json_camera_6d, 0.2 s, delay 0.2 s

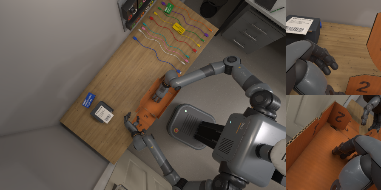R 141 0 1236, 3 14 99, -62 78 -9, 96, tips 17 -14 121, 29 105 124, 6 109 122, -18 109 120. L -67 153 1189, 23 -58 78, 94 34 -3, 45, tips 17 -16 123, 26 -78 125, 6 -78 125, -15 -78 121. Base. Camera 2068, 0 -8 -100
{"right": {"position": [0.141, 0.000, 1.236], "rotation": [0.786, 0.608, -0.112, -0.618, 0.781, -0.090], "gripper": 0.096, "thumb": [0.017, -0.014, 0.121], "index": [0.029, 0.105, 0.124], "middle": [0.006, 0.109, 0.122], "ring": [-0.018, 0.109, 0.120]}, "left": {"position": [-0.067, 0.153, 1.189], "rotation": [0.251, -0.737, -0.628, 0.940, 0.341, -0.025], "gripper": 0.045, "thumb": [0.017, -0.016, 0.123], "index": [0.026, -0.078, 0.125], "middle": [0.006, -0.078, 0.125], "ring": [-0.015, -0.078, 0.121]}, "base": [0.000, 0.000, 0.000]}

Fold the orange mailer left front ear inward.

{"right": {"position": [0.144, 0.002, 1.245], "rotation": [0.789, 0.600, -0.133, -0.611, 0.789, -0.068], "gripper": 0.096, "thumb": [0.017, -0.014, 0.122], "index": [0.029, 0.108, 0.122], "middle": [0.006, 0.109, 0.124], "ring": [-0.018, 0.109, 0.120]}, "left": {"position": [-0.097, 0.095, 1.197], "rotation": [0.190, -0.657, -0.730, 0.952, 0.305, -0.026], "gripper": 0.045, "thumb": [0.017, -0.016, 0.123], "index": [0.026, -0.077, 0.124], "middle": [0.006, -0.078, 0.124], "ring": [-0.015, -0.078, 0.121]}, "base": [0.000, 0.000, 0.000]}
